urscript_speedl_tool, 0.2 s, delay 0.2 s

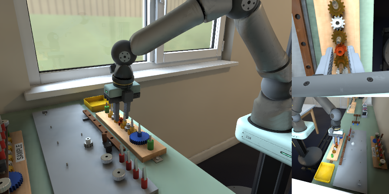R -85 293 635, -10 99 14, 83 0 56, 26. Camera 1143, 0 33 94, 100 0 0

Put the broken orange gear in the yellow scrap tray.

speedl(in_tool([-0.001, 0.000, 0.003, -0.02, 0.05, 0.00]), a=5)
rq_move(255)
